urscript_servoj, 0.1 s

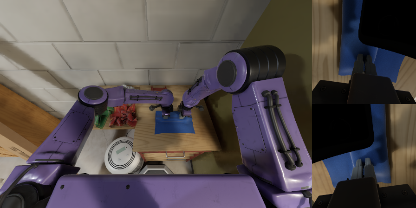R joints 127 -9 2 102 24 -28 -89, 480 -180 885, 0 5 -100, 100 0 0, 8. L joints 89 2 66 76 -63 -75 3, 480 -68 886, 0 -6 -100, -100 0 0, 8. Torso joints 826. Base. Head 0 54. Camera 123 0 1532, 58 0 -81, 0 -100 0
servoj([2.2085, -0.1631, 0.0414, 1.7871, 0.4134, -0.4842, -1.5559]) # right
rq_move(233) # right
servoj([1.5494, 0.0387, 1.1591, 1.3179, -1.0939, -1.3077, 0.0480]) # left
rq_move(233) # left
set_torso([0.826])
set_base([0.000, 0.000, 0.0000])
set_head([-0.0013, 0.9487])

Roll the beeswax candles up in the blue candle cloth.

servoj([2.1882, -0.1630, 0.0345, 1.7481, 0.4146, -0.5081, -1.5455]) # right
rq_move(230) # right
servoj([1.5356, 0.0255, 1.1618, 1.2704, -1.0837, -1.3132, 0.0162]) # left
rq_move(231) # left
set_base([0.000, 0.000, 0.0001])
set_head([-0.0013, 0.9461])
